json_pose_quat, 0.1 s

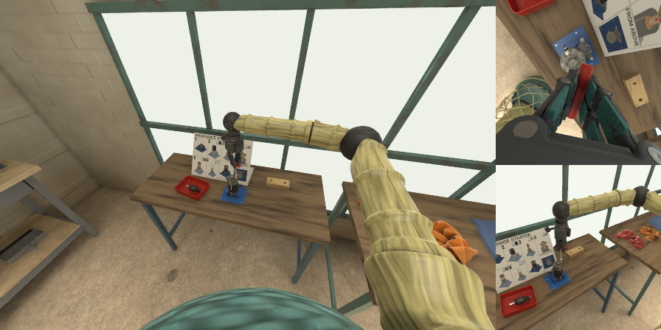R 811 -12 275, 0 0 -100, 42 -91 0, 14. Camera 135 -9 827, 76 -8 -64, -10 -99 0
{"arm": {"position": [0.811, -0.012, 0.275], "rotation": [0.000, 0.977, 0.214, 0.002], "gripper": 0.014}}

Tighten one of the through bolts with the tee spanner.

{"arm": {"position": [0.810, -0.012, 0.269], "gripper": 0.000}}
